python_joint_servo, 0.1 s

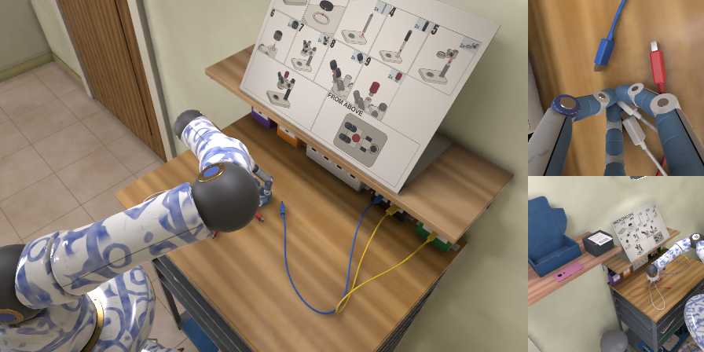R joints 19 69 72 114 73 -88 130, 540 141 876, 50 -33 -80, -67 44 -60, 1, tips 0 -7 145, 9 2 146, -10 3 147. Torso joints 533. Camera 259 -422 1655, 30 60 -75, 90 -44 0
arm.servo_j([0.339, 1.208, 1.255, 1.993, 1.266, -1.533, 2.260])
arm.gripper.move(0.001)
arm.move_thumb(0.000, -0.007, 0.145)
arm.move_index(0.009, 0.002, 0.146)
arm.move_middle(-0.010, 0.003, 0.147)
torso.move(0.533)

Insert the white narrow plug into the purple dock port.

arm.servo_j([0.359, 1.198, 1.249, 1.999, 1.228, -1.489, 2.197])
arm.gripper.move(0.000)
arm.move_thumb(0.000, 0.000, 0.142)
arm.move_index(-0.003, -0.001, 0.140)
arm.move_middle(0.003, -0.002, 0.139)
